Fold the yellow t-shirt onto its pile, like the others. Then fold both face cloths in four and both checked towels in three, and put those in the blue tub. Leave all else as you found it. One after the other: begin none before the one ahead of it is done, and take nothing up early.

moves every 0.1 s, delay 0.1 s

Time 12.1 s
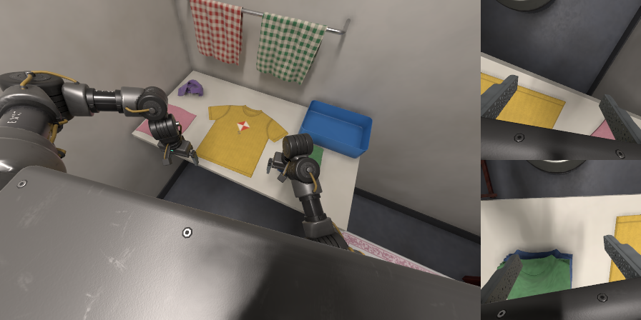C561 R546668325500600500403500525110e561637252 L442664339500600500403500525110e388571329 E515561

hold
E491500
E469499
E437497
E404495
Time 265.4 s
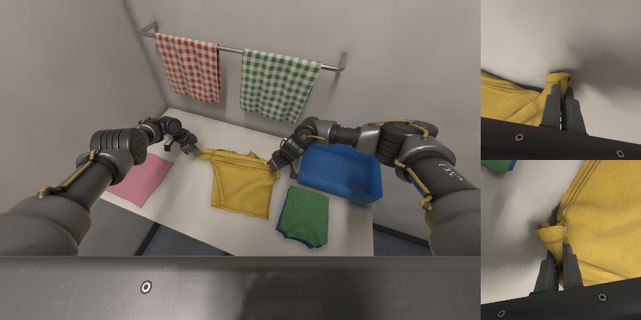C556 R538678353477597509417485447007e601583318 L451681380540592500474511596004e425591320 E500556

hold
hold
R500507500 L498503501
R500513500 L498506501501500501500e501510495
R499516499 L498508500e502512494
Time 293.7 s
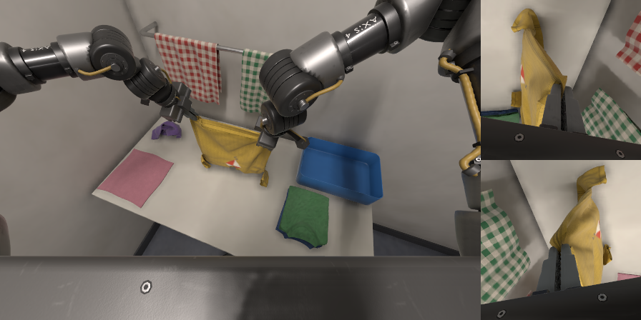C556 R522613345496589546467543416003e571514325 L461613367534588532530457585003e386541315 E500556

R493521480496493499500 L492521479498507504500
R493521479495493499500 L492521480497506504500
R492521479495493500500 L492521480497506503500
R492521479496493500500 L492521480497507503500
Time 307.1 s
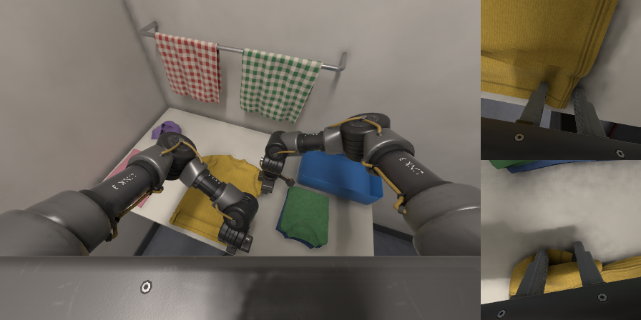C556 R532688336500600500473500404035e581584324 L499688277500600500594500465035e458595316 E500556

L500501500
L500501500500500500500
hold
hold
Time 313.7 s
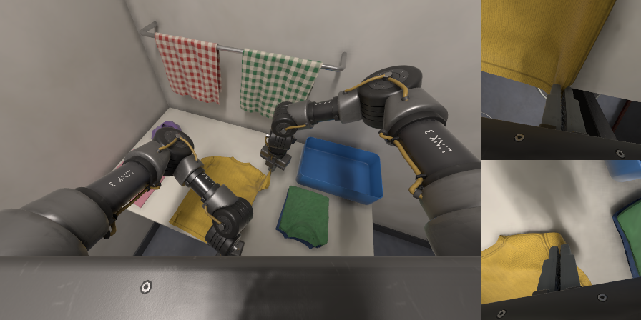C556 R534664350502600505582502442002e579558330 L491680273500600500594500465003e456592318 E500556

R471490511505490500500 L494497502
R469491512505489501500 L493497502
R469493512505489501500 L493497502
R469496512506489501500e472496501 L493498503
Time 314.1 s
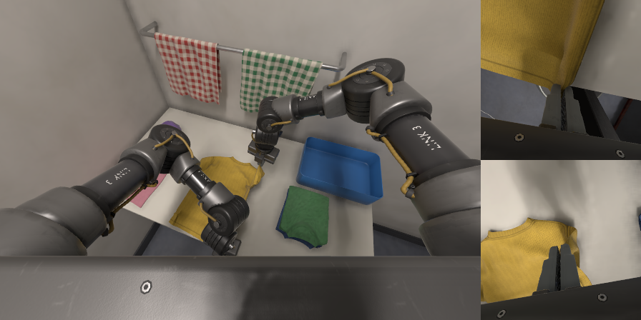C556 R521660355500599512590506456003e569556331 L488679274500600500594500465003e453591320 E500556

R470501511506489501500 L493500503
R471505510505490501500 L493501502
R471512509505491500500 L493502502
R471515509505492501500 L493502503
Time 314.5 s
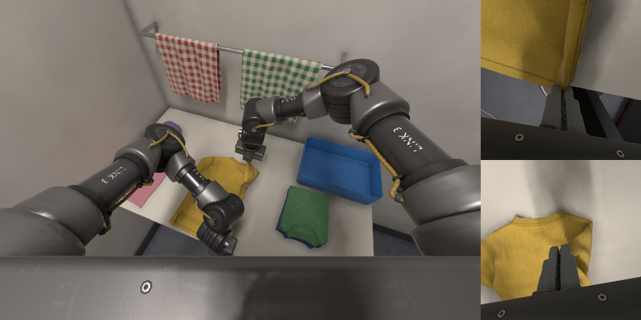C556 R508663359497598519595509470003e557559330 L485680275500600500594500465003e449591320 E500556

R472518507505491501500e478522495 L493503503
R474520507505491501500e483526493 L493504502
R477522506505492501500e485529492 L494504502
R480522506505493501500e485526491 L495505502
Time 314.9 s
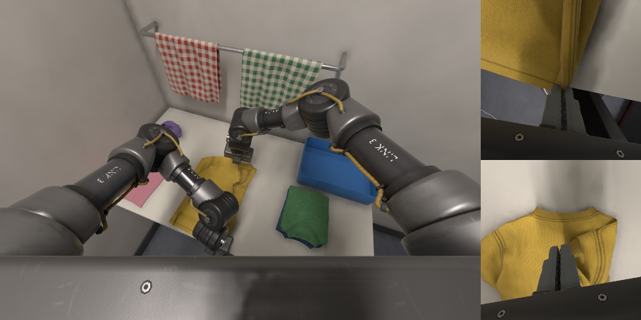C556 R497672362493597525598512483003e549569327 L482681276500600500594500465003e445592320 E500556

R483523504504494500500e484524490 L495506502
R486522504504494500500e487522490 L496505502
R489518503503495501500e492519492 L497504501
R493513502502497500500e494515493 L498503500
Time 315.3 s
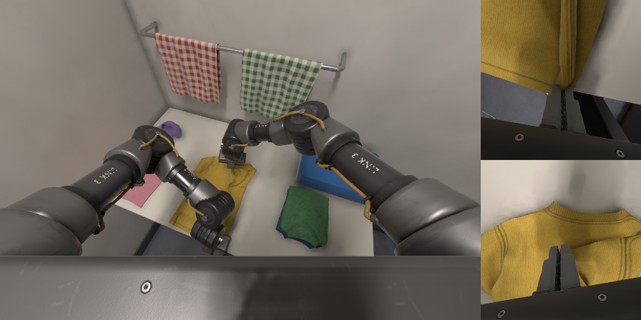C556 R490681364490595529599512492003e543579323 L480683277500600500594500465003e442593320 E500556

R497507501 L499502500
hold
hold
hold
hold
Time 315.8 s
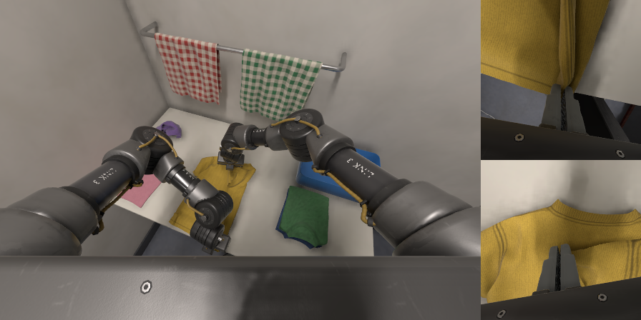C556 R489683364490595530599512493003e542581322 L480684277500600500594500465003e441593320 E500556

R500500500500500500533 L501500500500500500532
hold
hold
hold
hold
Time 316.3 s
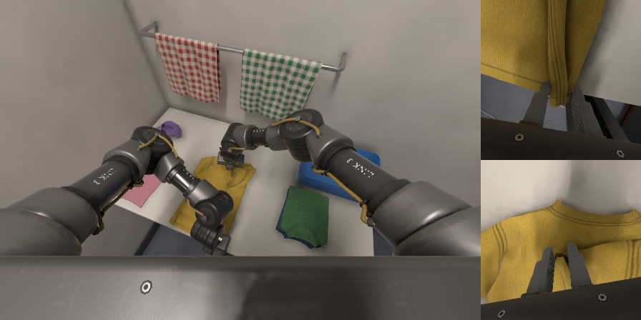C556 R489683364490595530599512493033e541581322 L480684277500600500594500465035e442593320 E500556

hold
hold
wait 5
R501501495501500502500 L500501501
R500503490501499503500 L501503502
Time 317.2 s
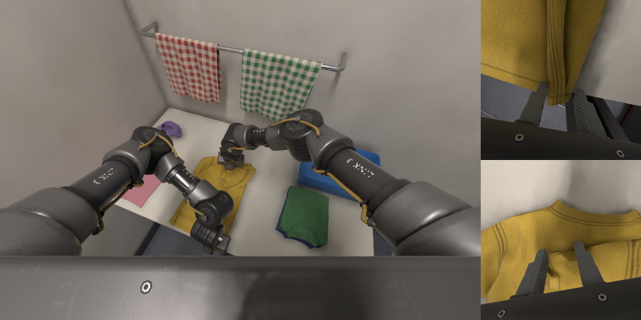C556 R489683364490595530599513493036e543581322 L480684277500600500594500465035e441593320 E500556

R498503488501499504500 L500503504
R494501489502500505500 L497502506
R485500492502500505500 L488502510
R475499496502500505500 L478502512
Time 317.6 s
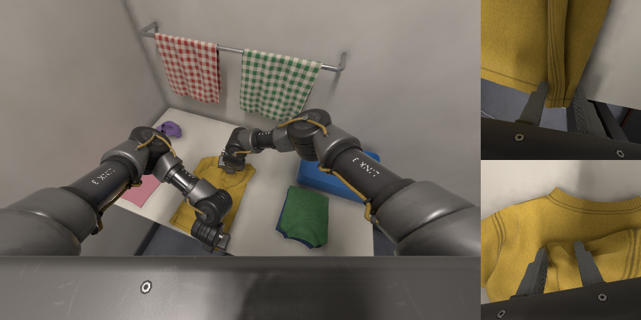C556 R487684359484593532598519494036e546582323 L479685279500600500594500465035e437593320 E500556

R470499500503501505500 L471502514
R471498503503501505500 L471501515
R479496503502501504500 L476498514
R486492504501502504500 L484495512e480487503
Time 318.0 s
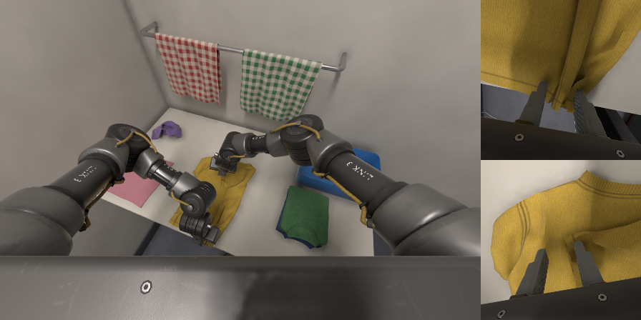C556 R476683359477591535596526494036e541584320 L468686285500600500594500465035e422590320 E500556

R491486503500504504500 L489488511e487484504
R493479503499505503500 L491481511e490480506
R495475502499505502500 L492477510e492478506
R496475501499504502500 L494476508
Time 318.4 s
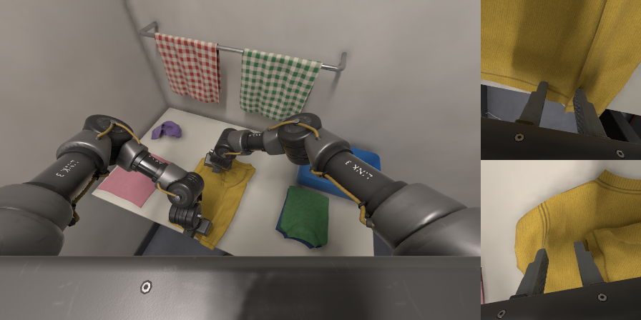C556 R471676361475590536594531488036e540580322 L462679290500600500594500465035e416581322 E500556

R498478501499503502500 L497479506
R500484501500502502500 L499485504
R501492501500501501500 L500492502
hold
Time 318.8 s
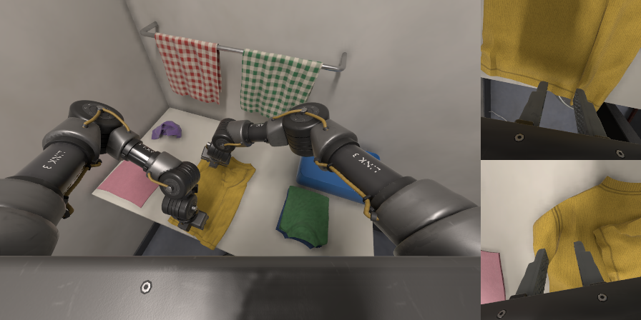C556 R471668361474589537593533484036e543576324 L461671292500600500594500465035e415575324 E500556

R499500499 L500500500
hold
B500500501
B502500510
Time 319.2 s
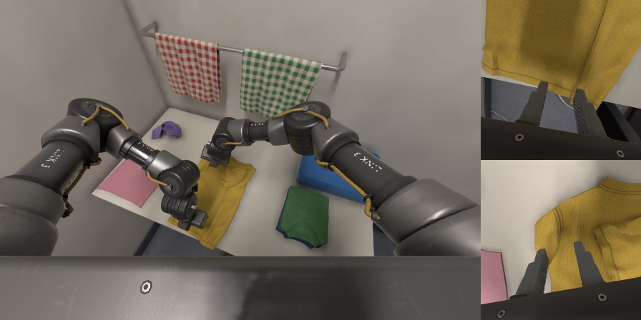C556 R471668361474589537593533484036e543576324 L461671292500600500594500465035e416575324 E500556

B504500525
R498500501 B506500542
L497501500500499500500 B509500555
R497500499 B510501563
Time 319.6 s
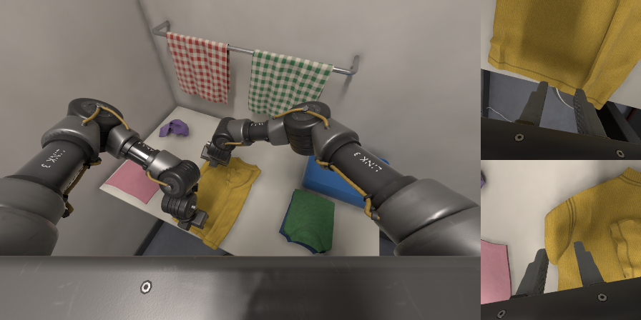C556 R470668361474589537593534484036e539576325 L461671293500600500594500465035e413575323 E500556

B510501565
B509501559
B508500550
B506500537
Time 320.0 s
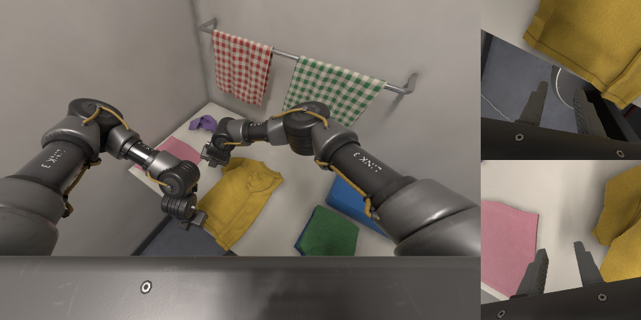C556 R471668361474589537593533484036e541576325 L461671292500600500594500466035e414575323 E500556

B503500519
R502500501
L502499500
hold
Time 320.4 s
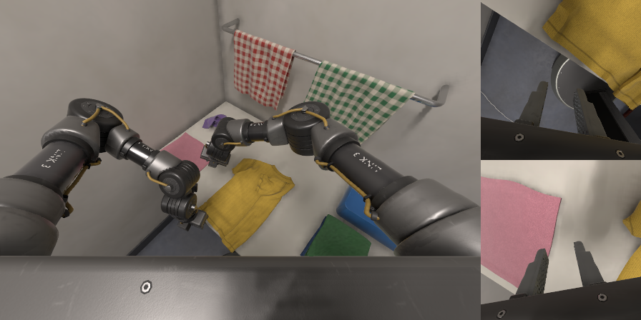C556 R471668361474589537593533484036e543576324 L461671292500600500594500466035e416575324 E500556

hold
hold
hold
hold
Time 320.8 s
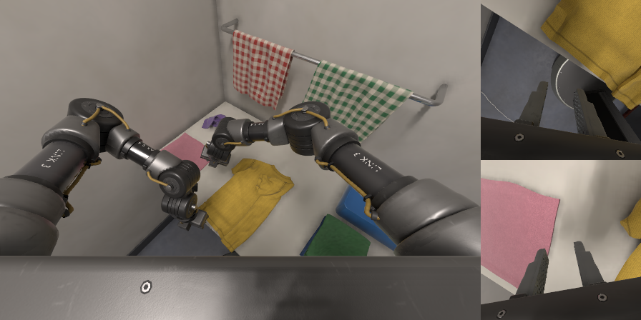C556 R471668361474589537593533484036e543576324 L461671292500600500594500466035e416575324 E500556

hold
R507500502499502499500 L501500504500501500500
R515500505498504498500 L500500509500503500500
R522500508497507496500 L500500514500505500500
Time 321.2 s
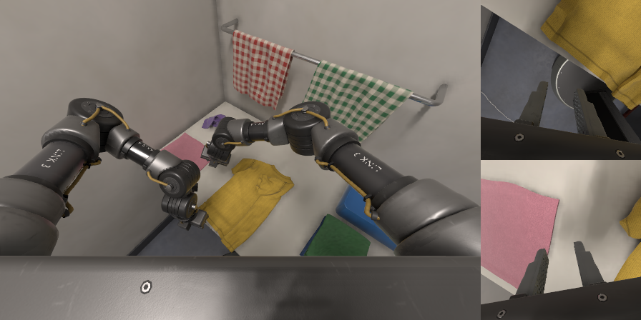C556 R473668362476590536593532482036e544576324 L461671294500600500594500465035e415575324 E500556

R528501510497509495500 L500501517500506500500
R531502511496510494500 L500501519500507500500
R532503511495511493500 L500502519500508500500
R529503510495512493500 L500503518500508500500
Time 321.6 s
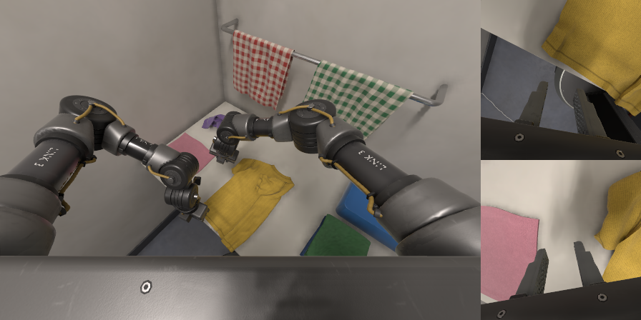C556 R485668366488593534592524468036e545576325 L461672301500600500590500456035e412573324 E500556

R527504509495512493500 L500503516500507500500
R525506507495512493500 L500504515500508500500
R522507506495512493500 L500505513500508500500
R519508505496512492500 L501506511500508500500
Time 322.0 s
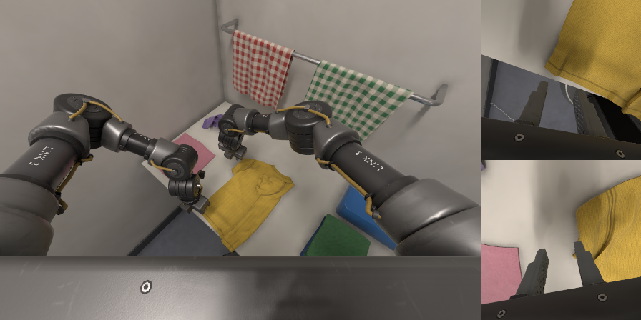C556 R496671370503596528586512450036e540577323 L461674308500600500584500445035e412572324 E500556

R516507504496511493500 L501506509500507500500
R508503502497507496500 L500504505501505500500
R503501501e492508493
Re503510497
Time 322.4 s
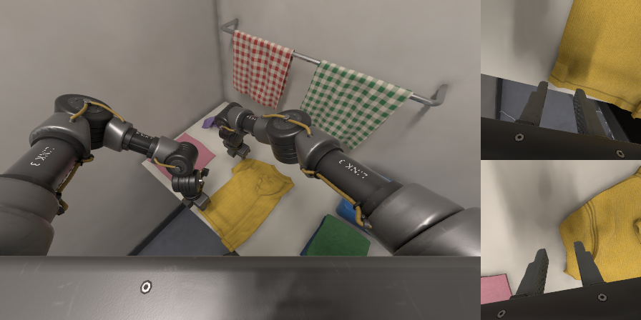C556 R501673372514597521579502439036e531580318 L461676311500600500579501438035e412573324 E500556

Re507509499 L501500500
R500500500e507508500
Re508509500
Re509511499
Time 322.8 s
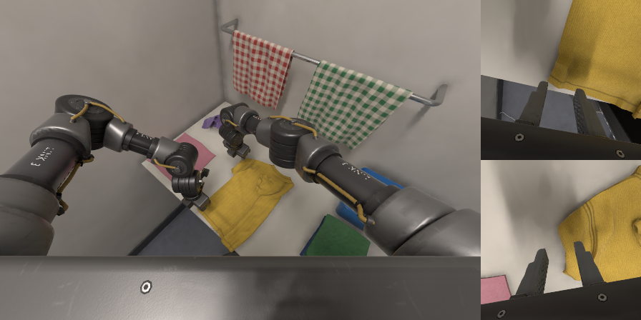C556 R501673372514597521579502439036e534584318 L461676311499600500579501438035e412573324 E500556

Re510511499
Re510512498
Re510514497
Re510515496
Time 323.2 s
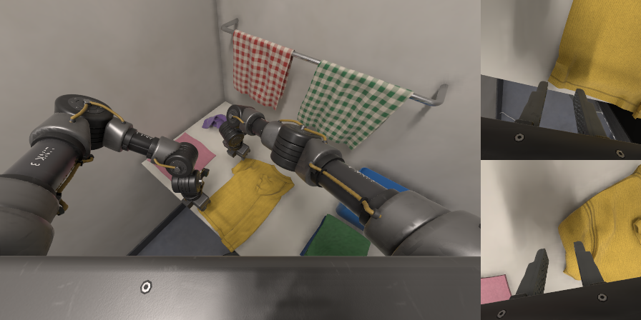C556 R501673372514597521579502439036e538589317 L461676311500600500579501438035e412573324 E500556

Re510517495
Re509518493
Re508519492
Re507520490
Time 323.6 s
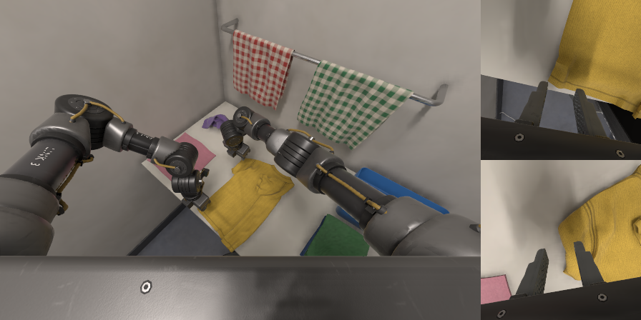C556 R502673372514597521579502439036e542596314 L461676311500600500579501438035e412573324 E500556

Re506520489 L500500500500500500497
R504505501500501499500 L500505501
R507511502500503498500 L500512503500502500500
R506514502 L500515504
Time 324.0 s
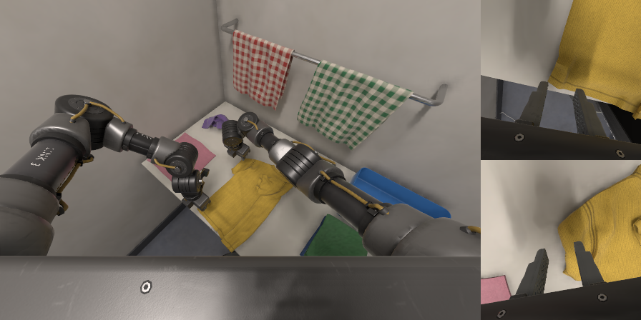C556 R503674372515597521579501438036e542601312 L461677312499600500578501438032e412574324 E500556

R504514501500501499500 L500515503
R502509500 L501510501
hold
hold
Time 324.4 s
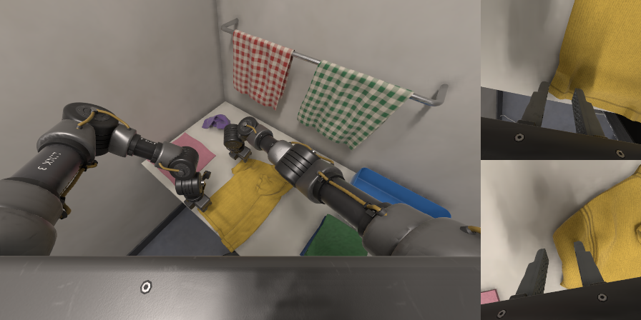C556 R504679372517597520578500437036e542601312 L462682313500600500578501437032e413577323 E500556

hold
R501508499 L499506500
R501516499 L499512500499500499500
R500519499 L498514499e501506498
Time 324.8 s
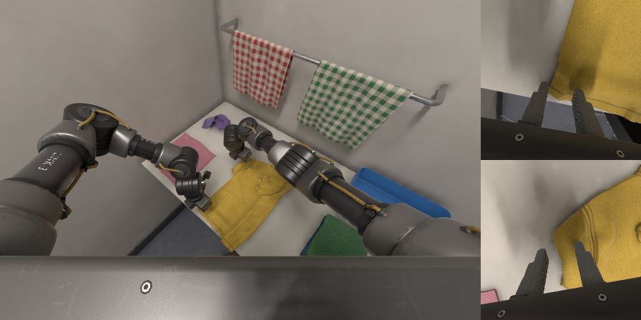C556 R504682372517597520577500437036e541601311 L461684313500600500578500437032e412579322 E500556

R499516499 L498512499e501506498
R500510499 L500507500
R501503500500500501500 L500502500
hold
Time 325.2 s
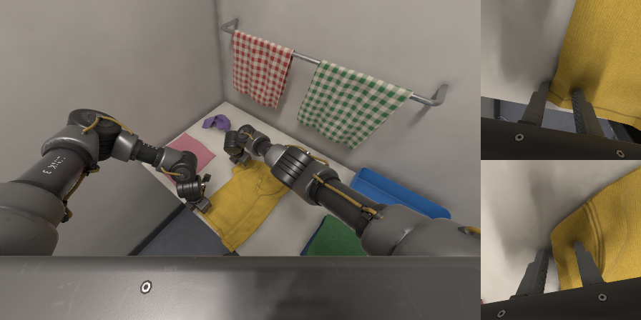C556 R504687372516597520578500437036e539601310 L461688313501600500578499437032e413581322 E500556

hold
R500501500
hold
hold
R500502500 L500501500
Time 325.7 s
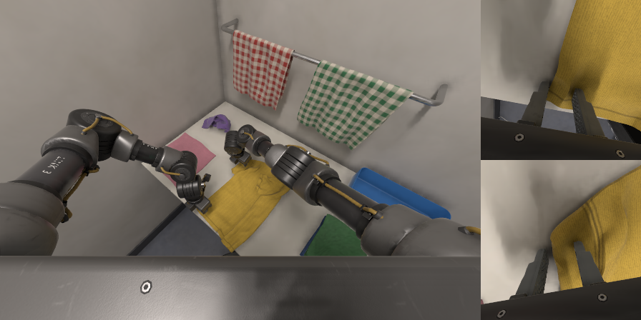C556 R504687372516597520578500437035e539601311 L461688313501600500578499437032e412581322 E500556

L500502500
hold
R500502500
hold
L500502500
R500503500
R501503500500500500493 L501502499500500500495
R501502499
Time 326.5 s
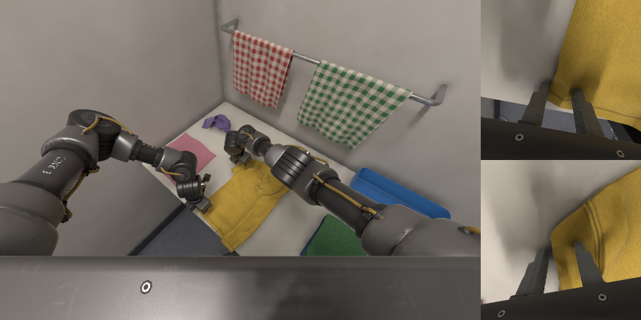C556 R504687372516597520577500437036e538601311 L461688313501600500578499437032e412581322 E500556

R502502499500500500487 L502502499500500500490
R502502499 L502502498
R503503498500500500495 L502502498500500501495
R503503498 L502502498
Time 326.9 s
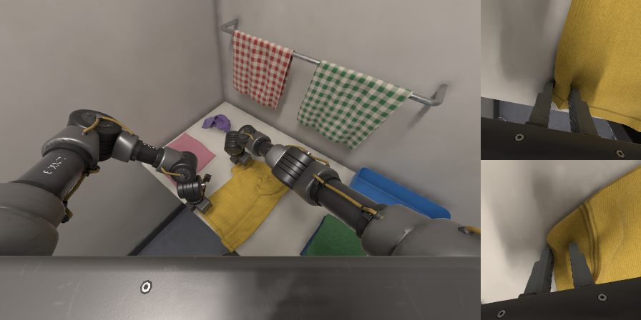C556 R505687371516597520578500437018e540602310 L462688312501600500578499437017e413581322 E500556

R503503498499500500494 L502502499500500500494
R503503498 L503502498
R503503498500500500496 L502502498500500500497
L502502498
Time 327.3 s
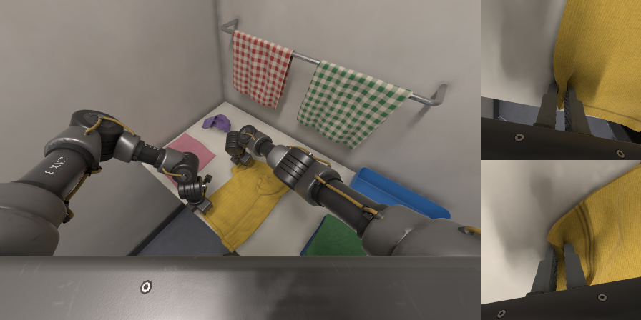C556 R506687371516597520577500437007e542603310 L463688312501600500578499437007e414582322 E500556

R503503498500500500495 L502502499500500500495
R503503498 L503502498
R503503498
hold
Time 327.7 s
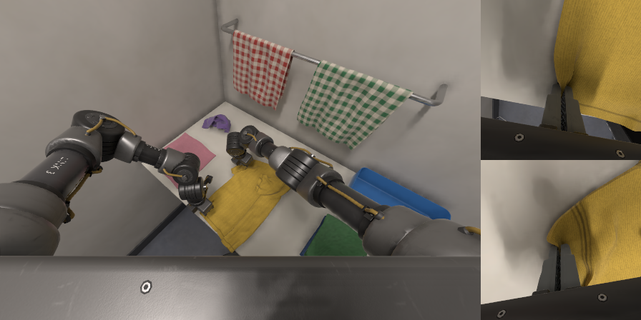C556 R506687370516597520578500437003e543604310 L463688311501600500578499437003e414582322 E500556

hold
hold
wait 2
Re502505497
Re505512492
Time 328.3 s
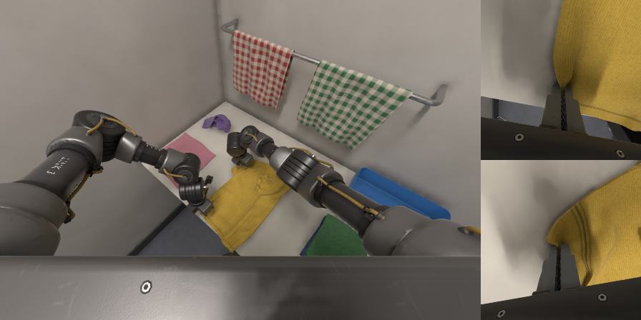C556 R507687370516597520577500437003e543605310 L463688311501600500578499437003e414582322 E500556

Re505517488
Re504518486
Re502517485
Re501515486 L501502500
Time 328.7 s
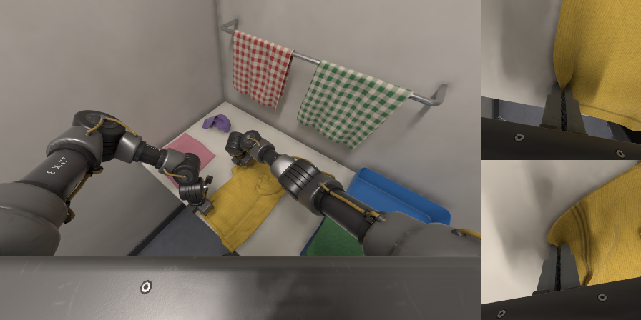C556 R507687370516597520578500437003e545611304 L463688311501600500578499437003e414582322 E500556

Re499513487
R501501499e499511488 L501501500
R502497499e501508492 L500498499
R503490499 L500495498
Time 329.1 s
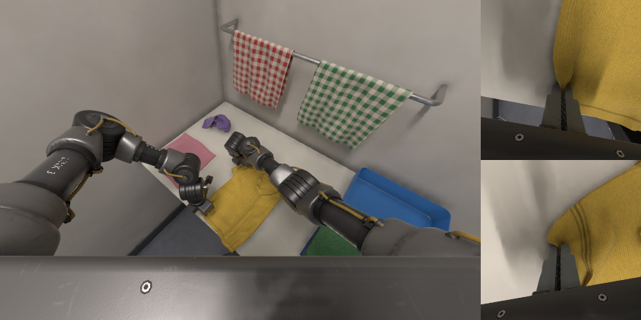C556 R507687370516597520577500437003e545616300 L463688310501600500578499437003e414582322 E500556

R504483498 L500491496
R507479496 L500489495500500501500
R510479494 L501489494
R512481491499500500500 L503489494
